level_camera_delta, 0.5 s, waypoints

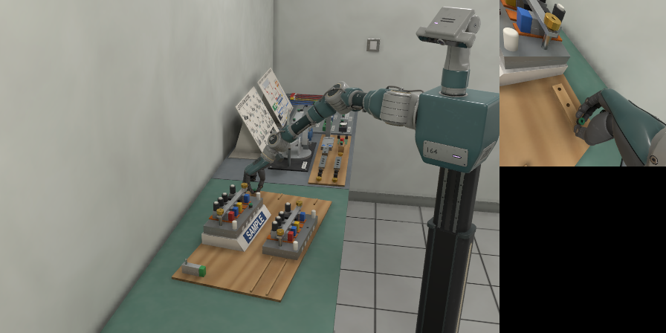R 11 919 2001, 1 100 1, -99 1 -17, 12, tips 15 33 124, 23 59 125, 6 60 126, -10 40 66, -21 39 60. Base. Camera 959, 0 38 93, 100 1 0

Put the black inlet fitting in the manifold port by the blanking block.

R500500500500500500488t501508498i500497499m500495498r500500497l500500497 B500500500
